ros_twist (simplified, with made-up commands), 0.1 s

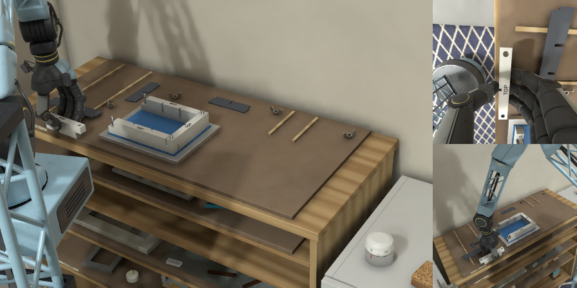R 628 189 51, 4 -2 -100, 93 -35 4, 17, tips 0 -22 177, 30 17 179, 0 18 179, -30 18 179. Camera -851 -687 1010, 80 25 -54, 25 -97 -6

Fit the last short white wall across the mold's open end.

twist: {linear: {x: 0.000, y: 0.000, z: 0.000}, angular: {x: 0.00, y: 0.00, z: 0.00}}
gripper: {position: 0.000}
thumb: {thumb_x: 0.000, thumb_y: 0.055, thumb_z: -0.020}
index: {index_x: 0.000, index_y: -0.018, index_z: -0.010}
middle: {middle_x: 0.000, middle_y: -0.015, middle_z: -0.011}
ring: {ring_x: 0.000, ring_y: -0.025, ring_z: -0.010}
